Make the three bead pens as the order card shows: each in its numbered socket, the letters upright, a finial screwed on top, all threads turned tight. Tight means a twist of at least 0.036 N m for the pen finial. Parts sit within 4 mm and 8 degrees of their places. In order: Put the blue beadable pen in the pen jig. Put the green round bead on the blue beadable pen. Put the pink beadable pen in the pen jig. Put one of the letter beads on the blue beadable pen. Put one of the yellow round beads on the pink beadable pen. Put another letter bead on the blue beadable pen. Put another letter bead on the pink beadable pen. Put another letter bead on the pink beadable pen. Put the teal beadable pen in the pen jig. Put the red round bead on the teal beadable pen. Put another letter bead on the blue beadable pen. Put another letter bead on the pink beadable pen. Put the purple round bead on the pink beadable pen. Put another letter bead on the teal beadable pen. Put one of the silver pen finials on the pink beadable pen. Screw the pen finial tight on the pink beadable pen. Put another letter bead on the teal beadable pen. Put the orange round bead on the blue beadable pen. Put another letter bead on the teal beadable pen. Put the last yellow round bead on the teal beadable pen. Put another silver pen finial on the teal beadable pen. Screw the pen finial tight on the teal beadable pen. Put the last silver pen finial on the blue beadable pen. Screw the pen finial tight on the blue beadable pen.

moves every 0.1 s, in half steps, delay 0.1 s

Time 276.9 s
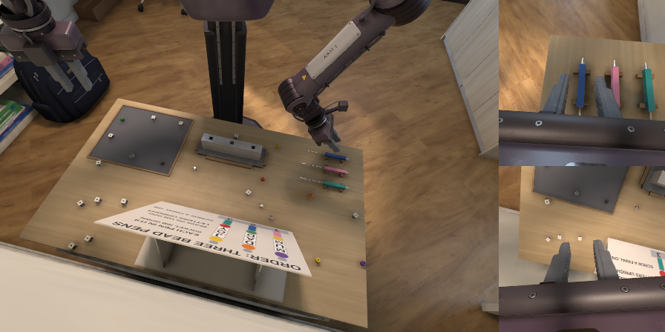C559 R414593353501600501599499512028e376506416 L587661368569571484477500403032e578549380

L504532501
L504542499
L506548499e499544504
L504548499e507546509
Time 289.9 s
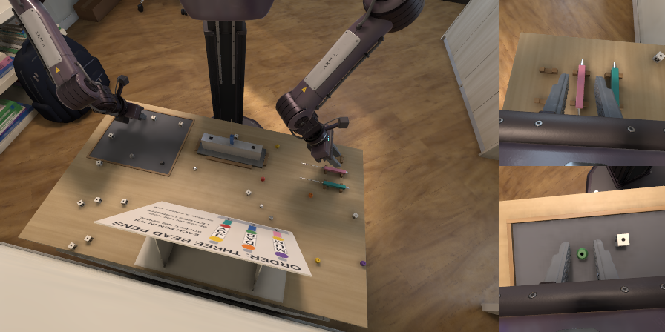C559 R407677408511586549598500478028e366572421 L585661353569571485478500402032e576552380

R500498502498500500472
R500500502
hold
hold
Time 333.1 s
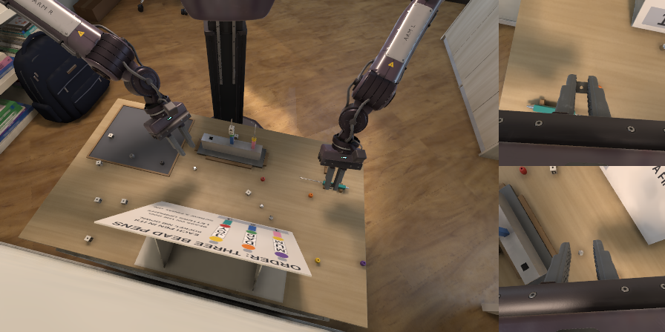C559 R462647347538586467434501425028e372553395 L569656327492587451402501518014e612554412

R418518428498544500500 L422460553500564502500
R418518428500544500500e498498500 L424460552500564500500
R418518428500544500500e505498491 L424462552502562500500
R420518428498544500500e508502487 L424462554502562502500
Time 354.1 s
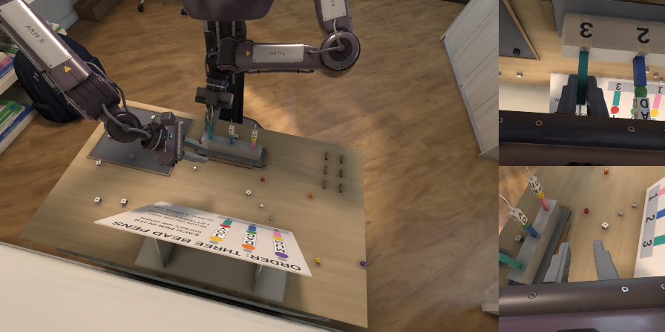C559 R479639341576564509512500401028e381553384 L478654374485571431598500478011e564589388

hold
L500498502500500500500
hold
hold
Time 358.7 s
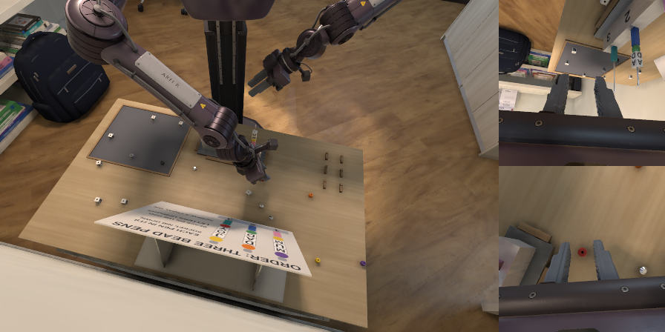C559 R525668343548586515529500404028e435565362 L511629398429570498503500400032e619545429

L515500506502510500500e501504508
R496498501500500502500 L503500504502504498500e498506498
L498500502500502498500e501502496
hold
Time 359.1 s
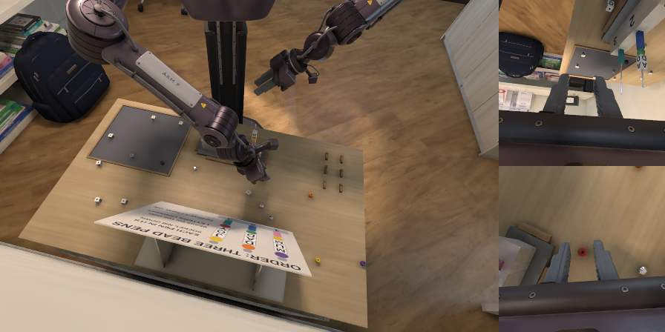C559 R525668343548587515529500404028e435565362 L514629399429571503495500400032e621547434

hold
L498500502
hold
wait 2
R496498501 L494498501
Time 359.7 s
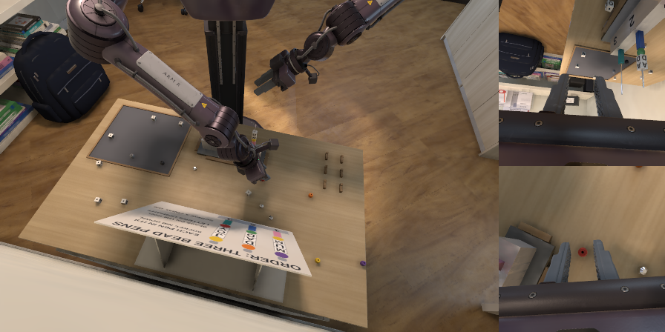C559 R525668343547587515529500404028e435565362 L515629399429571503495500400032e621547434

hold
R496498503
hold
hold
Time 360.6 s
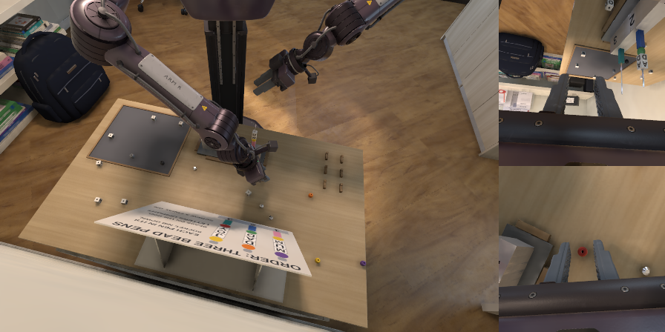C559 R525671343548587515530500405028e436566363 L514629399429571503495500400032e620547433

R498528502
R498520502
R498510500
hold
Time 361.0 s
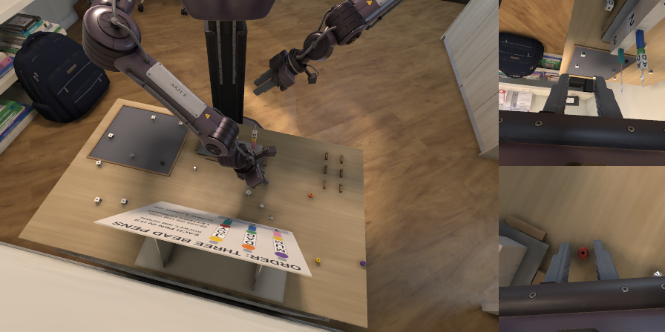C559 R525677344548586515530500405028e438570364 L514629399429571503495500400032e620547433

hold
R498498502498500500472
hold
R498500500
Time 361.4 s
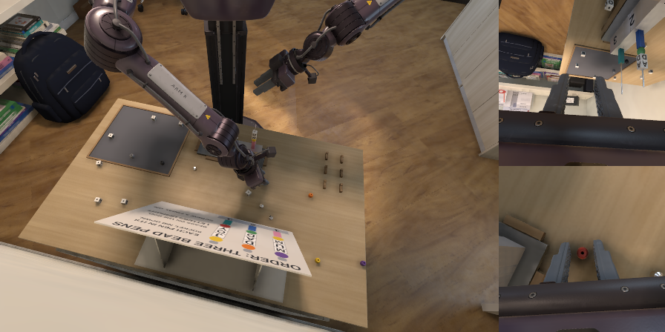C559 R525677344548587515530500405028e438571364 L514629399429571503495500400032e620547433

hold
hold
hold
hold
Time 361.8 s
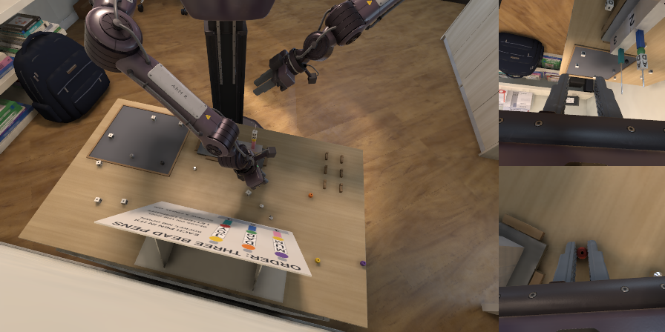C559 R525678344548587515530500405014e438571364 L514629399429571503495500400032e620547433

hold
R498498502
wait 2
R498488502
R496474503
R493454505
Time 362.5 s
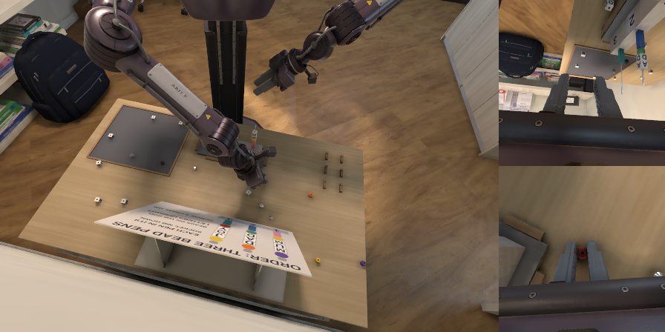C559 R525677344548587515530500405013e438570364 L514629399429571503495500400032e620547433

R487434508
R478416515
R470402520502500500500
R467398523
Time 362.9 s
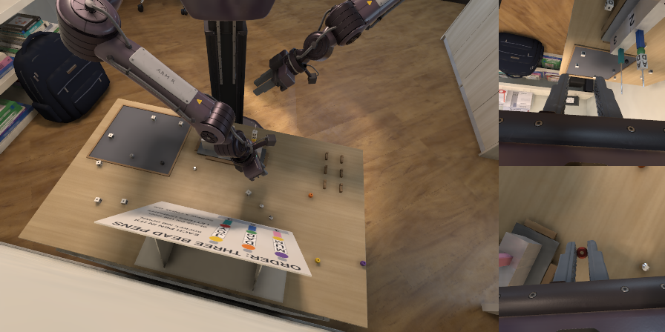C559 R522663345548587514530499405013e430562362 L514629399429571503495500400032e620547433

R465398523
R461400525
R457406528e446442515
R448424535
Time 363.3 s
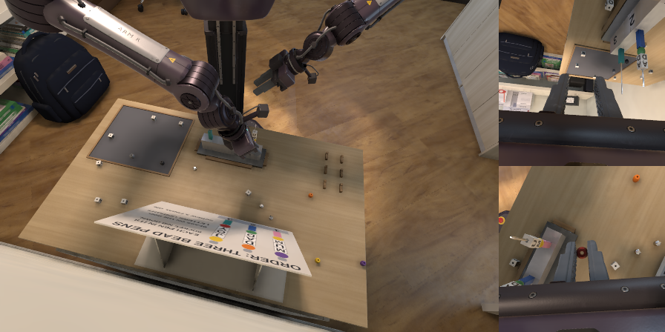C559 R515641350548587514529499404013e416548363 L514629399429571503495500400032e620547433

R437442541
R424464548
R415484556
R409496558
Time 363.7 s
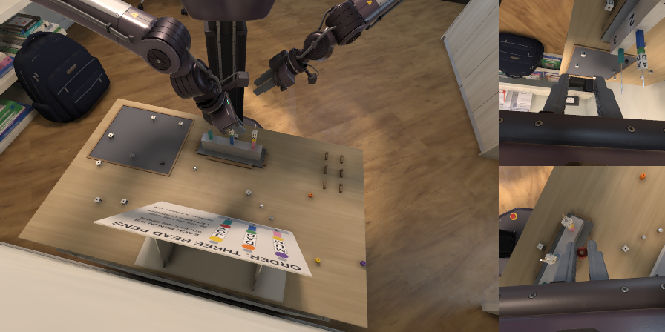C559 R501628358548587514530499404013e400540369 L514629399429571503495500400032e620547434

R409502558
R420506553
R437512543
R459516528
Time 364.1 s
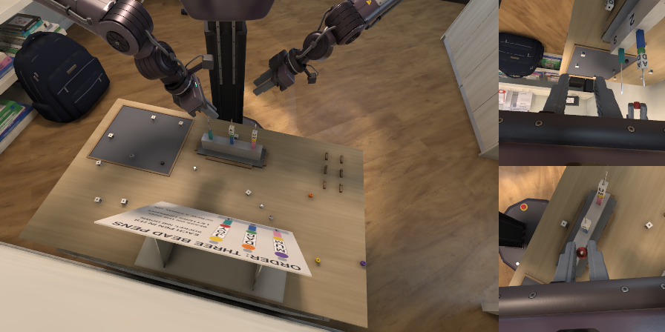C559 R482628371548586515530500404013e382541383 L514629399429571503495500400032e620547434

R478516515
R491510507
hold
hold
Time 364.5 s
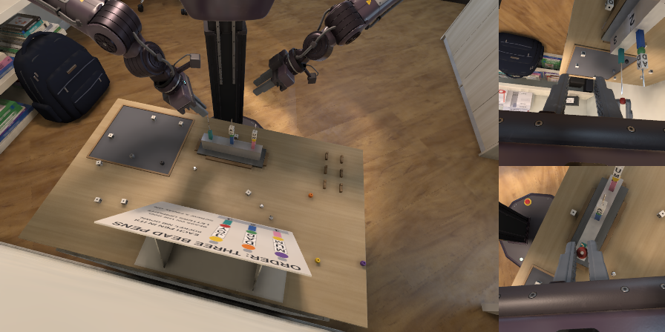C559 R476631374548586515530500405013e377543388 L514629399429571503495500400032e620547433

hold
hold
R500500502
hold
R500500502
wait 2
R502498502e503490494
R504500503e503494494
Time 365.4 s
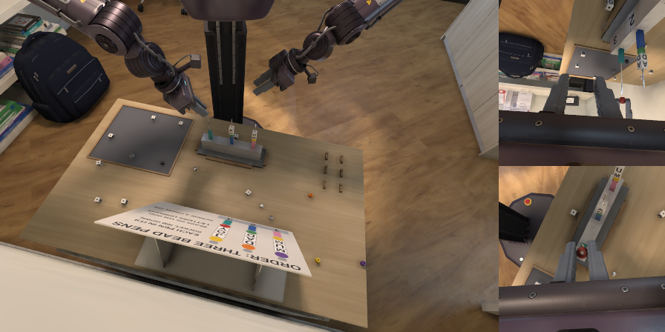C559 R476631375548586515530500405013e377543388 L514629399429571503495500400032e620547433

R504500503e507498493
R507500505
R509500507
R509502507
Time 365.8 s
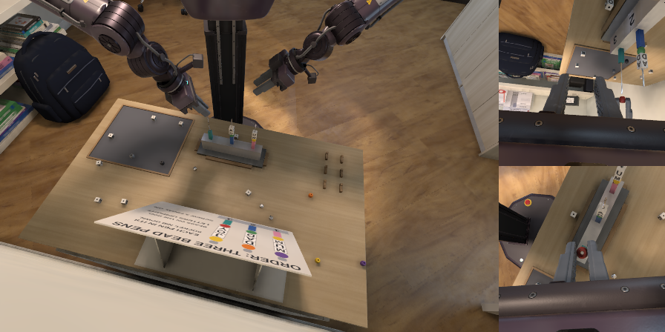C559 R478631375548587515530500405013e378542386 L514629399429571503495500400032e620546433

R509502505
R504506503
R500508502
R500506502
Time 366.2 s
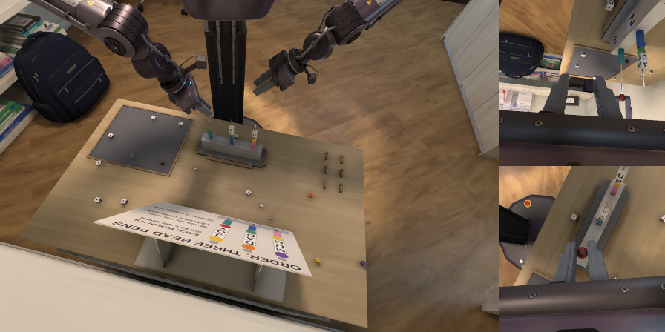C559 R479633376548587515530500405013e380543385 L514629399429571503495500400032e620547433

R500504502
hold
hold
hold
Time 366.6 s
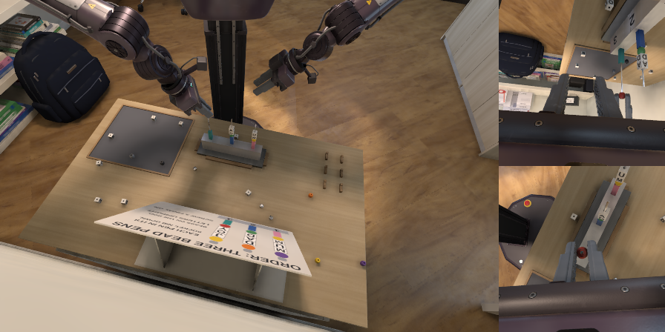C559 R479634376548587515530500405013e380543385 L514629399429571503495500400032e620547433

hold
R498506502
R498514502
R498526500
R500538500
R500548502
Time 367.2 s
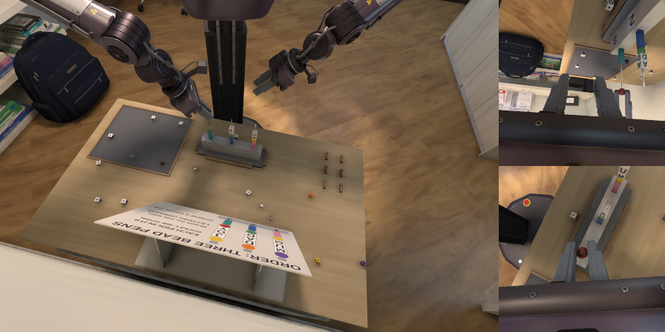C559 R479637375548587515530500405013e381545384 L514629399429571503495500400032e620547433

R498552502
R498548502
R498540502
R500528502
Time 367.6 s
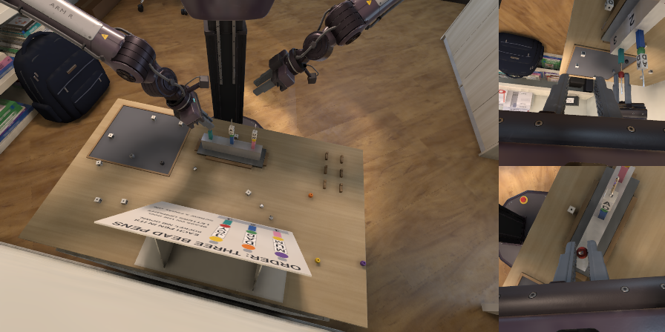C559 R479648376548587515530500405013e383550381 L514629399429571503495500400032e620547433

R500516502498500500515
R500508502
hold
hold
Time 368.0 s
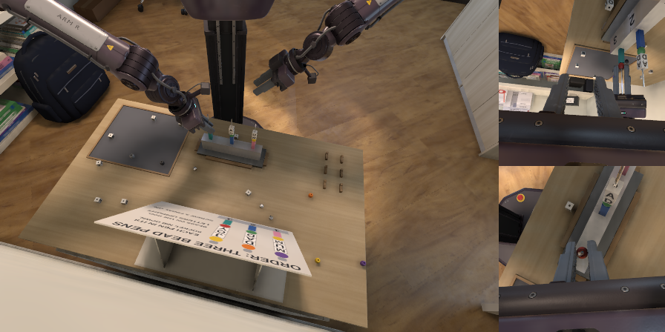C559 R479653376548587515530500405013e384552380 L514629399429571503495500400032e620547433

R498498500
hold
hold
hold
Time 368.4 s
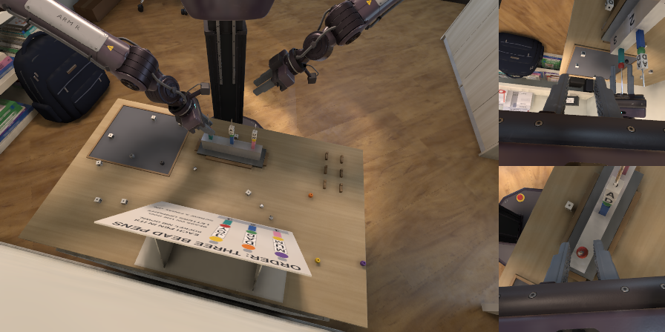C559 R479653376548587515530500405028e384552380 L514629399429571503495500400032e620547433

R492494499
R483486496
R474476487500494500500
R471470478500486500500
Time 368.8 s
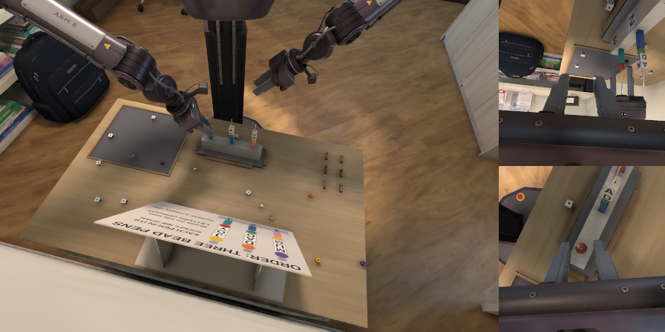C559 R478651375548587514530499405028e383551382 L514629399429571503495500400032e620547433

R479464466500474500500e509466489
R491462459500464500500
R501468460500462500500
R506476469502468500500
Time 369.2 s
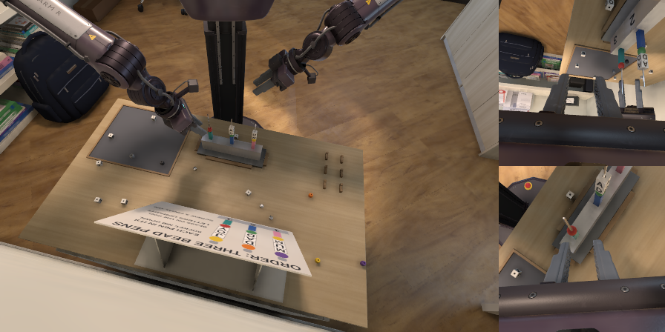C559 R473644368544587523547499412028e384545381 L514629399429571503495500400032e620547434

R504486483500482502500
R501494496500494500500
R500498502500498500500
hold
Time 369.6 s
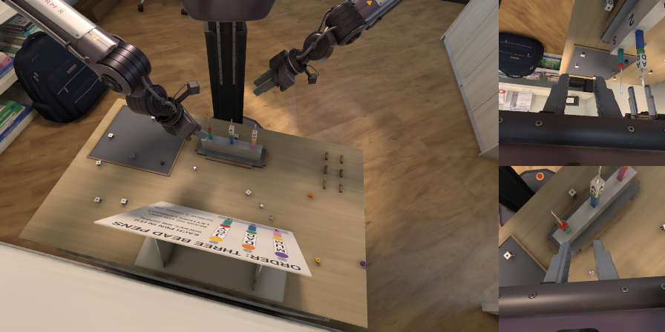C559 R474641363540586530560500420028e389542376 L514629399429571503495500400032e620547434

hold
hold
B500502496
B502508484
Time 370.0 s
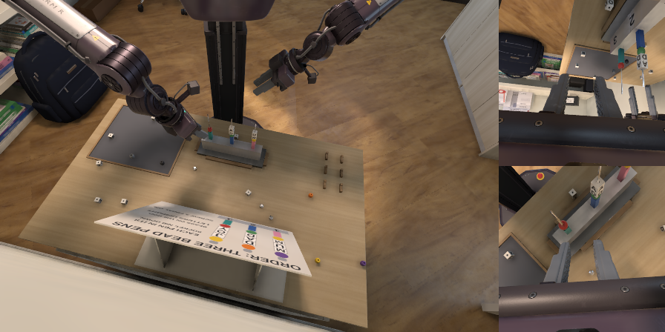C559 R474641363540587530560500420028e390542376 L514629399429571503495500400032e620547434

B504515467
B506522451
B507527441
B508530436
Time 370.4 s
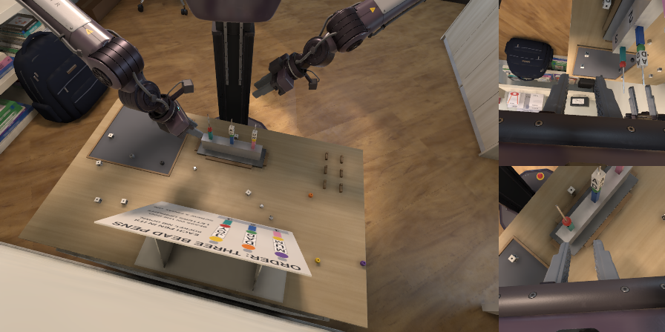C559 R470641364543587525551500414028e388542385 L514629396430571511484500401032e624547421

B508529437
B507526442
B506521452
B504515466
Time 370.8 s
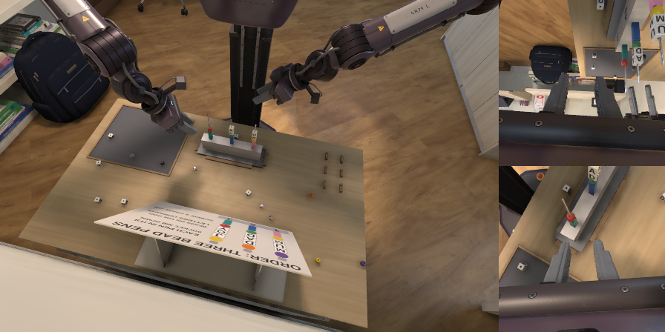C559 R466641367547587517534500406028e389542403 L515629390433571524466500406032e627547393

B502508483
hold
hold
hold
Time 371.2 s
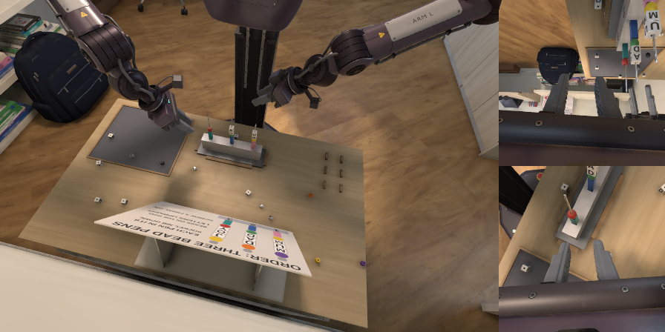C559 R465641368548587515529500404028e390542409 L515629388435571527461500408032e626547384

hold
hold
hold
L500500502
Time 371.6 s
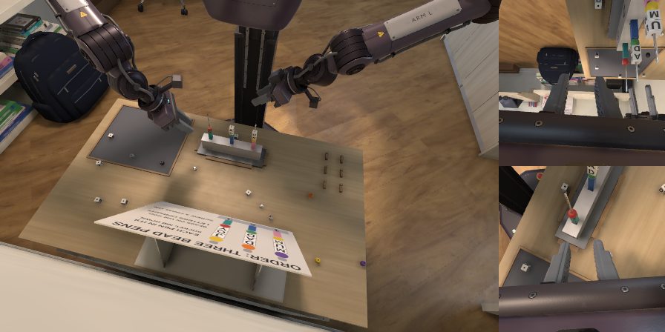C559 R465641368548587515529500404028e390542409 L514629388435571527462500408032e626547384

hold
hold
L504500497498506498496
L507500491496514497500
L512500484493528493500e482498468
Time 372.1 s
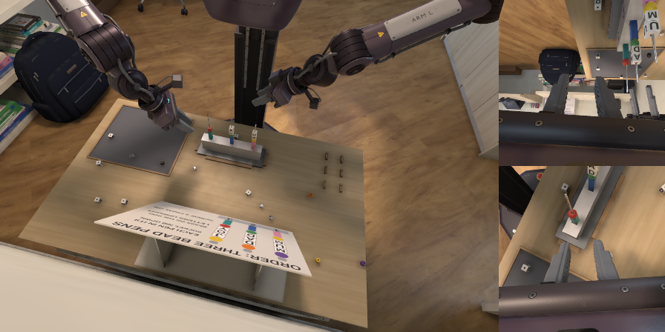C559 R465641368548587515530500404028e390542409 L515629388436571528459499409032e626547384

L519502477489538489500e471498462
L524504469486548486500e456488445
L525502462484554484500e441472435
L527502462482558484500
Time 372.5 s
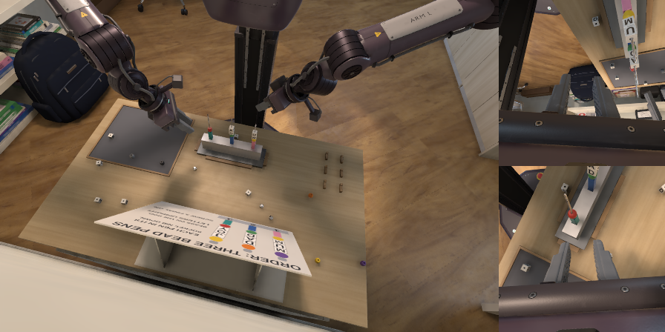C559 R465641368548587515530500404028e390542409 L519630381453579539432496427028e620545376

L529502460482558484500
L529502460482556486500
L529502458480556488500
L528502456479558491500e437458468
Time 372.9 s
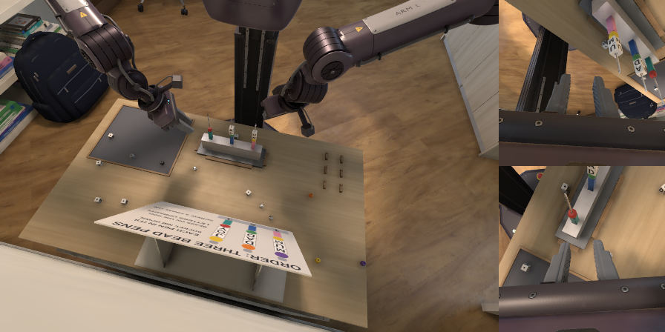C559 R465641368548587515530500404028e390542409 L526631372481589542407497463028e606538364

L526500456477558495500e443462477
L524502454477556497500e458464485
L520506455478556499500
L513510458478558503500
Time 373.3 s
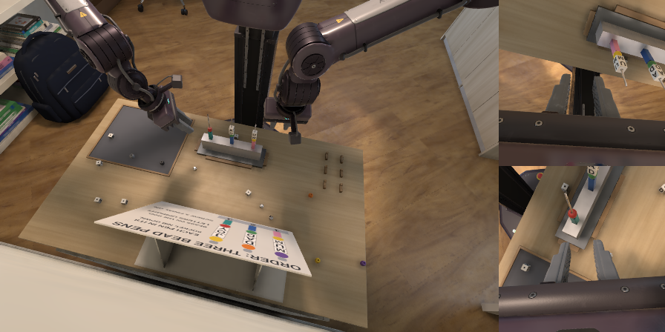C559 R465641368548587515530500404028e390542409 L531631361500595530400498507028e595529359

L503516461478558505500e474498489
L491522463479556509500e482514488
L484528468480556513500
L480532470482558515500
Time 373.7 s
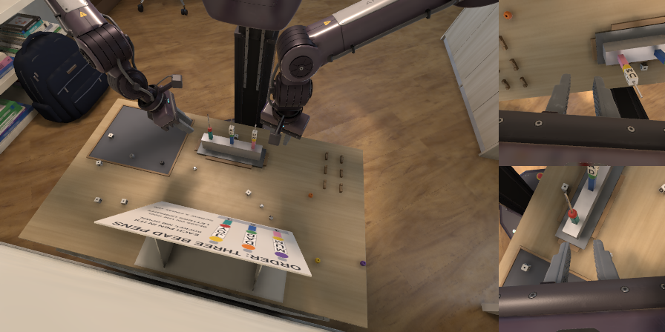C559 R465641368548587515529500404028e390542409 L531636352505599513413498549028e590528357

L476532471484558516500e499522494
L476532471486556518500e512534496
L476530471486556520500e518532500
L474530473487558522500e520540501
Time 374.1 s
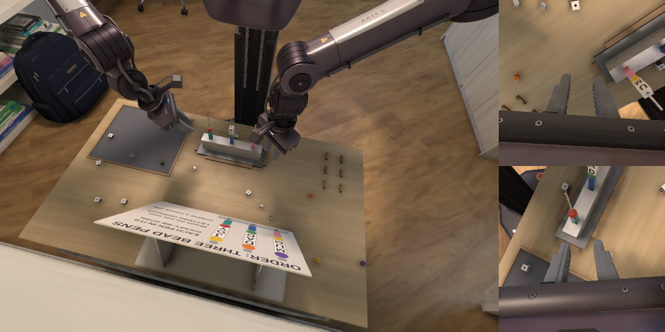C559 R465641368548587515530500404028e390542409 L525643346496600501443496582028e590533356

L474530473489556522500e529554504
L475530475491556521500e519546504
L475530477495558521500
L475530479499558522500
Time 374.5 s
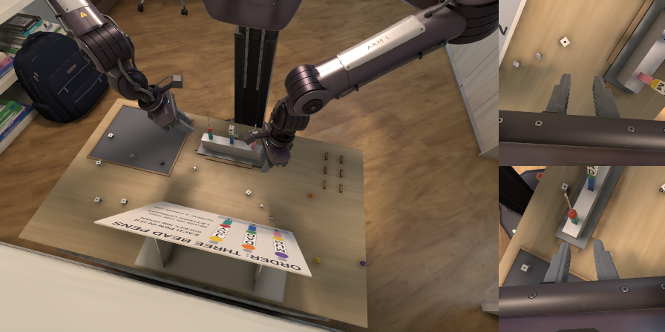C559 R465641368548587515530500404028e390542409 L519650339480598499484497599028e595542356

L473530479501556524500
L475528479503558524500e481532490
L477528481505558524500e470536486
L478530483505554522500e458534485
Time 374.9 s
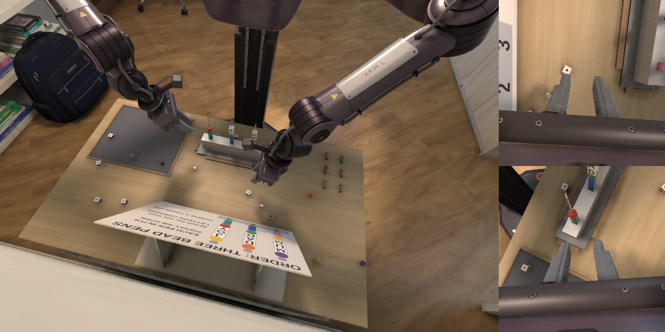C559 R465641368548587515529500404028e390542409 L514657334466593514528496596028e593547355

L480532485505548520500e448530485
L485532490504536516500e448526485
L489528493501526510500
L496524499501514506500
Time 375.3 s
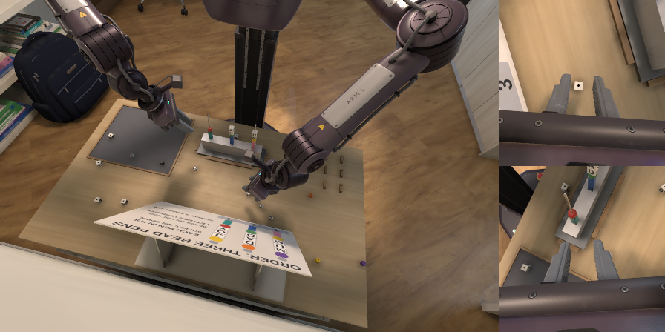C559 R465641368548587515529500404028e390542409 L510664331461587529558499582028e583553352

L500516500
hold
L502500502
L500500502
L500500502
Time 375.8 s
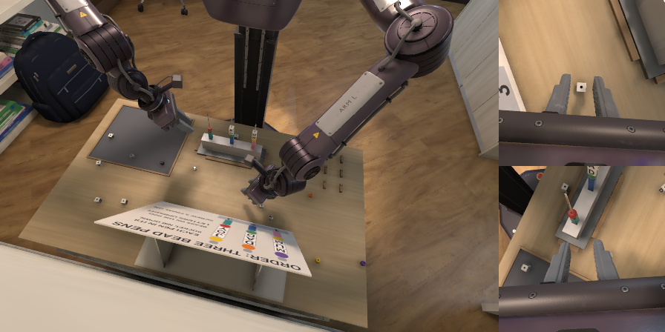C559 R465641368548587515530500404028e390542409 L509668330460586531561500579028e579556351

hold
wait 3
L504498501
hold
hold
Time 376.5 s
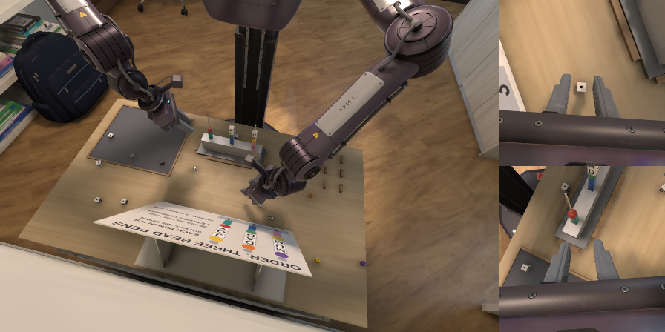C559 R465641368548587515530500404028e390542409 L509668330460586531561500579028e579556351

hold
L501504504
L501512504
L501522504498502500500
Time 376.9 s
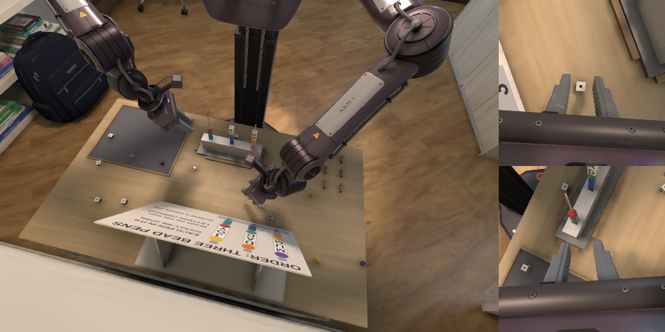C559 R465641368548587515530500404028e390542409 L510669331460586531561500579028e579556351

L500530502
L500532502
L500528502
L500518502
